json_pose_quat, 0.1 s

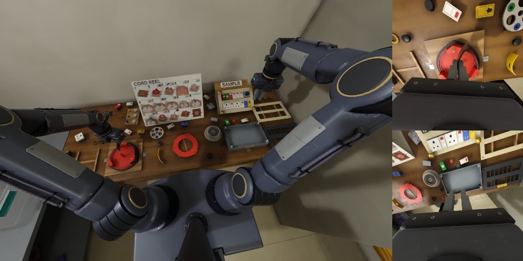R 441 -379 1117, 0 0 -100, -17 -98 0, 16. L 420 371 917, 0 0 -100, -25 -97 0, 3. Base. Camera 39 -11 1588, 49 -8 -87, -16 -99 0
{"right": {"position": [0.441, -0.379, 1.117], "rotation": [0.000, 0.996, -0.088, 0.001], "gripper": 0.016}, "left": {"position": [0.420, 0.371, 0.917], "rotation": [0.000, 0.992, -0.128, -0.001], "gripper": 0.003}, "base": [0.000, 0.000, 0.000]}

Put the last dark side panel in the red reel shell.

{"right": {"position": [0.441, -0.378, 1.118]}, "left": {"position": [0.412, 0.409, 0.918], "rotation": [0.000, 0.980, -0.198, -0.001], "gripper": 0.000}}
